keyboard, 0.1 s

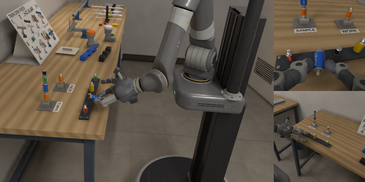R -106 606 1036, -82 51 26, 26 -6 96, 16, tips 0 -21 176, 30 95 176, 0 18 178, -30 106 171. Base. Camera 1541, 4 48 88, 100 -8 0

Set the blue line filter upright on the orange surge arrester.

> a4 r11 w1 i2 q3 l3 x15
